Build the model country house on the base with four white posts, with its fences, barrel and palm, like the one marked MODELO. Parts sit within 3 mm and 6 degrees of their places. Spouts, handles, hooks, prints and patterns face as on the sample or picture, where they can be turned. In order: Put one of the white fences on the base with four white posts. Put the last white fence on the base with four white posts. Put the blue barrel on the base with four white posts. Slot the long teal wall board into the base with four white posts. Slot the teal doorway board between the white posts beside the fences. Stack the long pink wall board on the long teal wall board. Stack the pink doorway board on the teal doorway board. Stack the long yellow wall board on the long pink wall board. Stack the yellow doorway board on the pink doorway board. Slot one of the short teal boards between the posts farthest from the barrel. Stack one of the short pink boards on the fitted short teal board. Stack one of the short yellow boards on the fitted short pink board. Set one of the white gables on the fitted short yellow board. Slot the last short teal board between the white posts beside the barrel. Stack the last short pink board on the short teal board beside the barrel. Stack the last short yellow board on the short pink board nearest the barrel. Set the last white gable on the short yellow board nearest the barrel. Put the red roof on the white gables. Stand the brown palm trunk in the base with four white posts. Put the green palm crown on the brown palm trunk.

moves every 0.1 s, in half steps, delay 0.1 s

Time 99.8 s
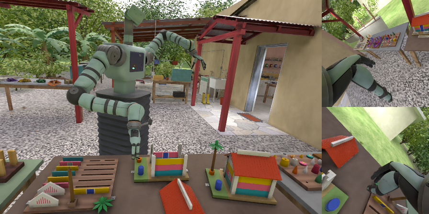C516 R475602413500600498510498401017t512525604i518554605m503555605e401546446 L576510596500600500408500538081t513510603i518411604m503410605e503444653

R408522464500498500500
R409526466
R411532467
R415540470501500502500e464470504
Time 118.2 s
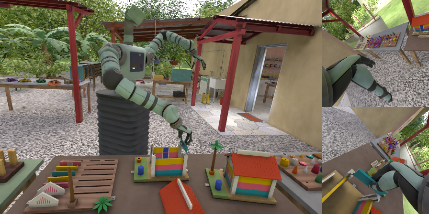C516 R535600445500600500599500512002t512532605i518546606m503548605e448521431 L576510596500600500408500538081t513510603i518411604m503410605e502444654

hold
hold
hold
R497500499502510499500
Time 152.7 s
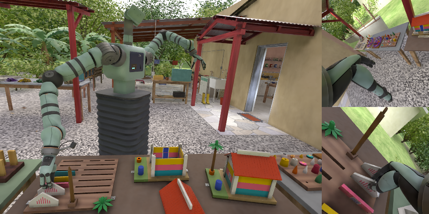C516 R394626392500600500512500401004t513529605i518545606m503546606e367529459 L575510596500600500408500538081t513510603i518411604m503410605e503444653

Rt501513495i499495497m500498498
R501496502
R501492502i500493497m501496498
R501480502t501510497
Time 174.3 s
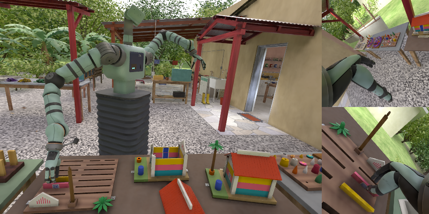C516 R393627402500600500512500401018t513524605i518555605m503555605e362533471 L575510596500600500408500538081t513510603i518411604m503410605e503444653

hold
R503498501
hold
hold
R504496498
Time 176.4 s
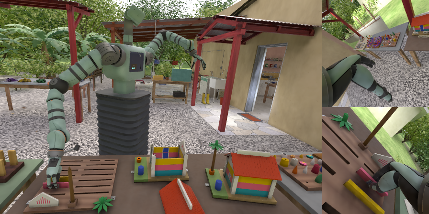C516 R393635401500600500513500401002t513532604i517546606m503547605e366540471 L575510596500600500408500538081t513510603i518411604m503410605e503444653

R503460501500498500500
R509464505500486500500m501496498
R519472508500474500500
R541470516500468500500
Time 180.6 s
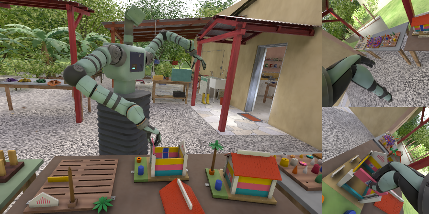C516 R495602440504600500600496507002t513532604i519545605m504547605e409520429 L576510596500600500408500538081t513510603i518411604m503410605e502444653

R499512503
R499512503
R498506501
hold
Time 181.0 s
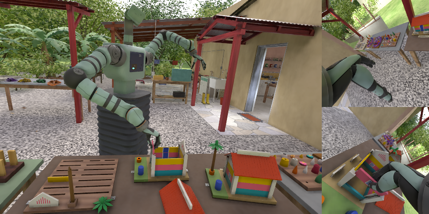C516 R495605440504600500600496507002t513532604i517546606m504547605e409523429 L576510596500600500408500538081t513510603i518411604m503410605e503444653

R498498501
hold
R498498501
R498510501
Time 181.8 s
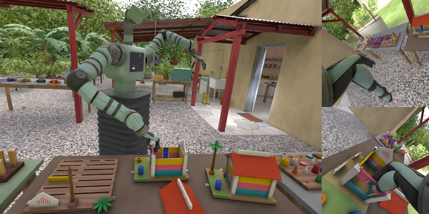C516 R495613440504600501600496508002t513532604i517546606m504547605e412527431 L576510596500600500408500538081t513510603i518411604m503410605e503444653

R498554501
R498544501
R498528501t502509497i500493498m500497499
R498510501t501503499i500498499m500499499
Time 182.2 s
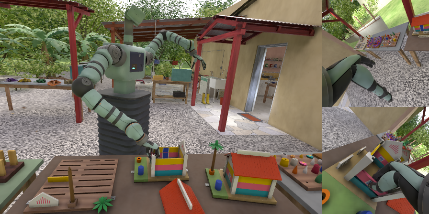C516 R495623440504600501600496508002t513532604i517546606m504547605e415533433 L576510596500600500408500538081t513510603i518411604m503410605e503444653

Rt500499500i500501500m500501500
R498496501t500499500m500501500
Rt500498500i500502500m500502500
Rt500498500i500502500m500503500
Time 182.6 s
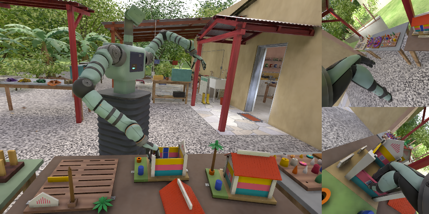C516 R495624440504600501600496507006t513530605i517548606m504549606e415533434 L576510596500600500408500538081t513510603i518411604m503410605e503444653

Rt500495500i500506500m500506500
Rt500495500i500506500
hold
hold
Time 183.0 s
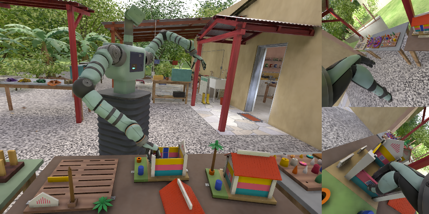C516 R495624440504600501600496507016t513525605i517554606m504554606e415534434 L576510596500600500408500538081t513510603i518411604m503410605e503444653

R498492501
R498474501
R496456502500504500500
R488454499501516502500
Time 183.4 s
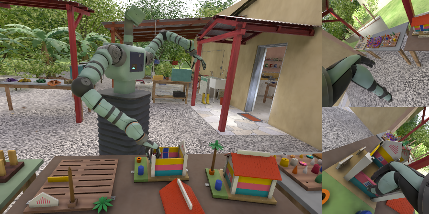C516 R495620440504600501600496507017t513525605i517554606m504555606e414532433 L576510596500600500408500538081t513510603i518411604m503410605e503444653

R478462495501530502500
R457472489500536500500
R437480483500536500500
R419490479500534500500
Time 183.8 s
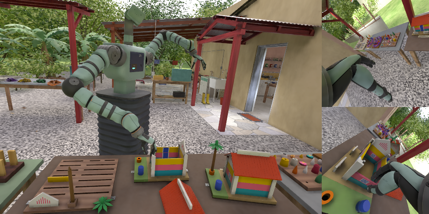C516 R486613438503600501598497482017t513525605i517554606m504555606e398534438 L576510596500600500408500538081t513510603i518411604m503410605e502444653

R406498474500534500500
R399504473500534500500
R399508475500532500500
R402510476499534503500
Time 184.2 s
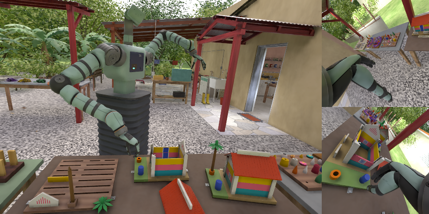C516 R465613432503600501590497457017t513525605i517554606m504555606e380532448 L576510596500600500408500538081t513510603i518411604m503410605e503444653

R405510476499536503500
R407510476498536501500
R408508475500536500500
R408508475501536502500
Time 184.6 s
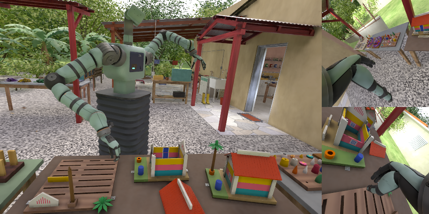C516 R447615427503600500578498437017t513525605i517554606m504555606e370532457 L575510596500600500408500538081t513510603i518411604m503410605e503444653

R409510477499536503500
R409510477499536503500
R409508477501536502500
R409508477501536502500
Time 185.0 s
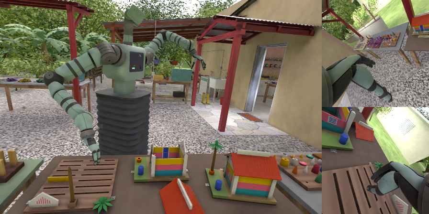C516 R424618420501600500555500416017t513525605i517554606m504555606e360531472 L575510596500600500408500538081t513510603i518411604m503410605e503444653

R408508475498532501500
R406512474498530501500
R404516475501532502500
R416518476501534502500
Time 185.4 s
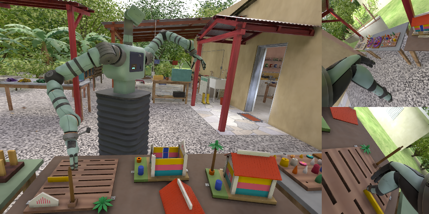C516 R403621415501600500532500405017t513525605i517554606m504555606e357531479 L575510596500600500408500538081t513510603i518411604m503410605e503444653

R431520480499534503500e505518520
R455524488499526503500
R478526495499516503500
R492516497
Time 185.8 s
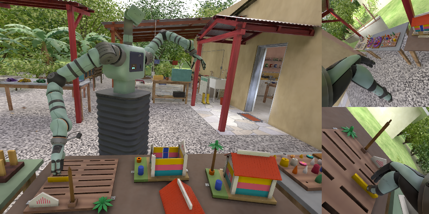C516 R392627412500600500513500401017t513525605i517554606m504555606e359535482 L575510596500600500408500538081t513510603i518411604m503410605e503444653

R499504498500502500500
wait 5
R502498499
hold
R502496499
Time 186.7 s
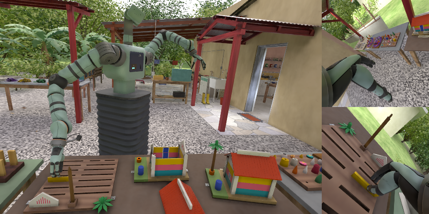C516 R392628411500600500512500401017t513525605i517554606m504555606e359536482 L575510596500600500408500538081t513510603i518411604m503410605e503444653

hold
hold
R500514500
R500530500t500504500i500496500m499496500
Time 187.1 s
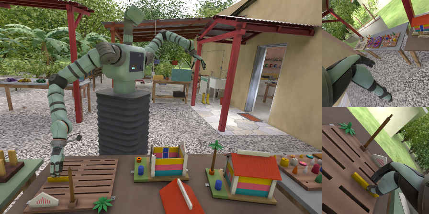C516 R392629411500600500512500401017t513525605i517554606m504555606e360537482 L575510596500600500408500538081t513510603i518411604m503410605e503444653

R502532499t500506500i500493500m499494500
R502526499
R501516502t500505500i500493500m500494500
R503506501t500505500i500493500m500494500
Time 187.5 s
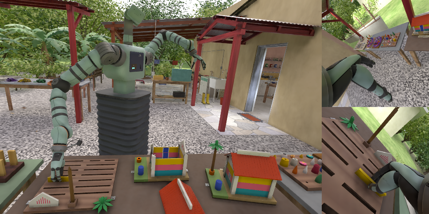C516 R392635411500600500512500401005t513530605i517548606m503549606e363541482 L575510596500600500408500538081t513510603i518411604m503410605e503444653

R500500500t500505499m500494499
Rt500503499i500495498m500498499
Rt501508497i500494497m501498498
Rt501513495i500493497m501498498
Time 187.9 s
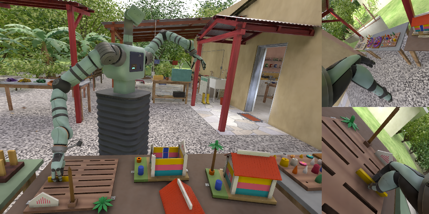C516 R392635411500600500512500401003t513529605i518544606m503546606e363542482 L575510596500600500408500538081t513510603i518411604m503410605e503444653

R500496500t501514495i499493497
R501490502i499494497
R501474502t501512496i499494497
R501460502500496500500i500493497
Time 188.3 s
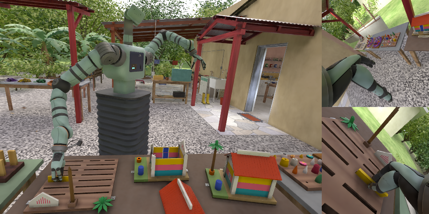C516 R392633411500600500512500401002t513530605i517544606m504545605e362540482 L575510596500600500408500538081t513510603i518411604m503410605e503444653

R508464503500486500500
R520472504500474500500
R540472510500468500500t503513496i499495498m500497499
R563468517500466500500
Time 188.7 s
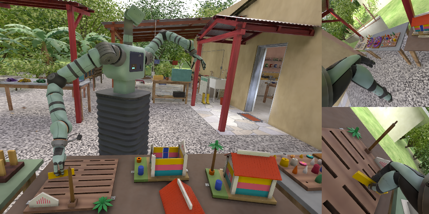C516 R395627412500600500526500403002t512530605i518543606m504546605e359535480 L575510596500600500408500538081t513510603i518411604m503410605e503444653

R579464522500468500500
R589462524500470500500
R591464523502470499500
R586468523502470499500
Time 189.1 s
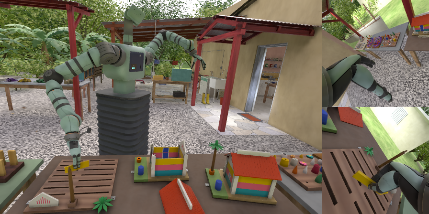C516 R415619418499600500551500414002t512530605i518543606m504546605e358529473 L575510596500600500408500538081t513510603i518411604m503410605e503444653

R584468522502468499500
R582470523502466499500e518478445
R582470523499464498500e525476440
R581470521499464498500e530476437
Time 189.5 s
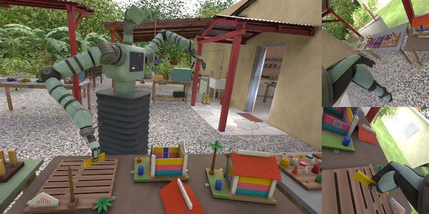C516 R434612423500600499571500430002t512530605i518543606m504546605e362525462 L575510596500600500408500538081t513510603i518411604m503410605e503444653

R584468522502464499500t504514496i499496498e538478436
R584468522502464499500
R584468522500464500500
R586468523500464500500
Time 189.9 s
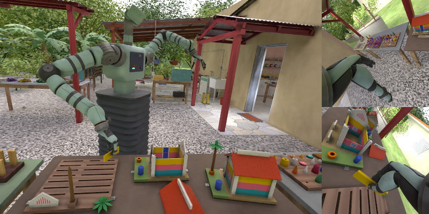C516 R450607427500600499586500449002t512530605i517543606m504546605e369522452 L575510596500600500408500538081t513510603i518411604m503410605e503444653

R586466523502464499500
R586466523502466499500
R590466526502468499500
R592468527502468499500
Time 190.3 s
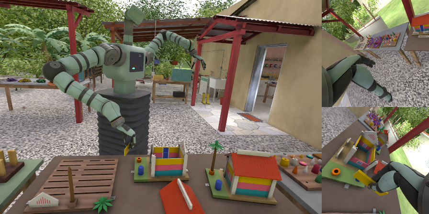C516 R469600432500600499596500473002t512530605i517543606m504546605e383518438 L576510596500600500408500538081t513510603i518411604m503410605e503444653

R589472524502466499500
R584480522500466500500
R569492520500464500500
R554502516502466499500
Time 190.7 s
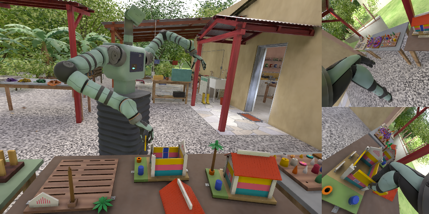C516 R490596438499600499600501502002t512530605i517543606m504546605e404516428 L576510596500600500408500538081t513510603i518411604m503410605e503444653

R536514512502480499500
R519524507500492500500
R506518504t504514495i500495498
hold
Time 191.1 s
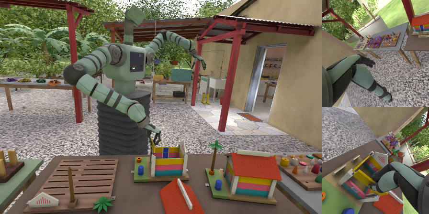C516 R496601440499600500599501512002t513530605i517544606m504546605e410520428 L576510596500600500408500538081t513510603i518411604m503410605e502444653

hold
hold
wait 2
R496496502
hold
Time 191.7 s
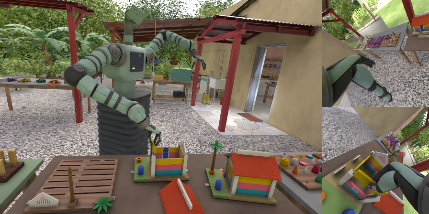C516 R496601440499600500599501512002t513530605i518544606m504546605e410520428 L576510596500600500408500538081t513510603i518411604m503410605e503444653

hold
hold
hold
R501500502502512499500
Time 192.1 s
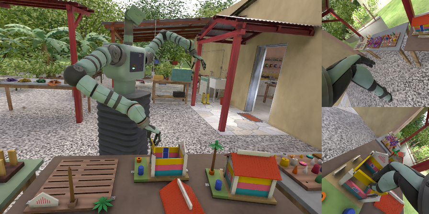C516 R495601440499600500599501512002t513530605i518544606m504546605e410520428 L576510596500600500408500538081t513510603i518411604m503410605e503444653

R502502504504522498500
R499504503504516498500
R498506501
R500510500
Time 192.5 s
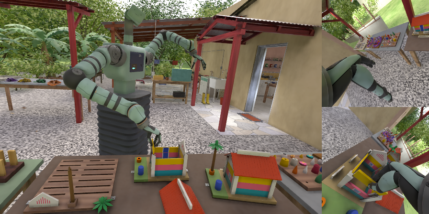C516 R496602440500600502600500501002t513530605i518544606m504546605e408524430 L576510596500600500408500538081t513510603i518411604m503410605e502444653

R500512500
R498508501
hold
hold
